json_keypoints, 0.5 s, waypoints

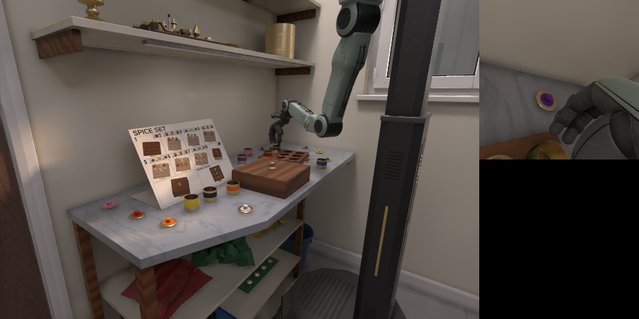R 574 -287 84, 0 0 -100, 84 -55 0, 52, tips 18 19 149, 31 90 150, 8 91 150, -13 52 68. Base. Camera -236 1053 402, 61 -74 -27, -77 -63 0
{"arm": {"points": [573.2, -287.1, 203.8, 543.6, -267.6, 83.6, 603.5, -307.0, 83.9], "thumb": [18.0, 19.5, 148.6], "index": [31.5, 89.9, 150.4], "middle": [8.2, 90.7, 149.8], "ring": [-13.4, 51.5, 67.7]}, "base": [0.0, 0.0, 0.000]}

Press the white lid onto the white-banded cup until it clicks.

{"arm": {"points": [516.4, -110.5, 247.0, 477.5, -103.5, 127.1, 554.7, -117.8, 126.9], "thumb": [19.1, 17.5, 148.6], "index": [30.5, 95.1, 150.4], "middle": [8.2, 94.7, 149.8], "ring": [-13.3, 49.0, 79.4]}, "base": [0.1, 0.0, 0.000]}
